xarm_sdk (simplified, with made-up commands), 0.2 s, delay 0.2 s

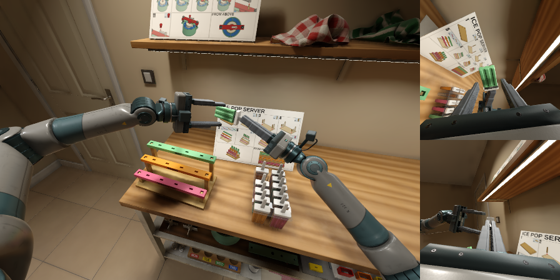R 661 26 1198, 43 86 30, 90 -36 -25, 5. L 662 120 1206, 55 -81 -22, 23 -10 97, 64. Base. Head 14 37. Camera 140 23 1490, 77 20 -60, 25 -97 0
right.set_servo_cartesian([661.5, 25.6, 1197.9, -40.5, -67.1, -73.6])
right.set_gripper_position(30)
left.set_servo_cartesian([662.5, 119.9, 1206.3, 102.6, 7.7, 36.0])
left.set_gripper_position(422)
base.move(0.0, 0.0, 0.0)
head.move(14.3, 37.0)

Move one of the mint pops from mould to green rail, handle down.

right.set_servo_cartesian([661.4, 25.6, 1198.0, -40.4, -67.1, -73.7])
right.set_gripper_position(1)
left.set_servo_cartesian([662.2, 117.3, 1205.0, 102.7, 7.6, 36.0])
base.move(0.0, 0.1, 0.0)
head.move(14.3, 37.1)
